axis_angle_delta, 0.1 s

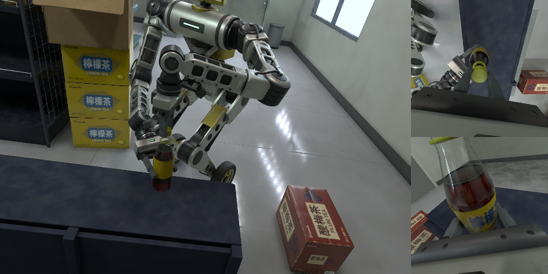R 465 228 73, 30 88 -36, 95 -32 0, 64. L 464 220 226, 0 0 -100, 93 37 0, 33. Camera 988 670 660, -72 -43 -54, -59 80 15

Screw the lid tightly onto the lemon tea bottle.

right position: 0.0 0.0 -0.1; rotation: -0.90 0.19 0.39 0.1; gripper: 6.1
left position: -0.1 0.0 -0.8; rotation: -0.03 0.27 -0.96 0.1; gripper: 3.2
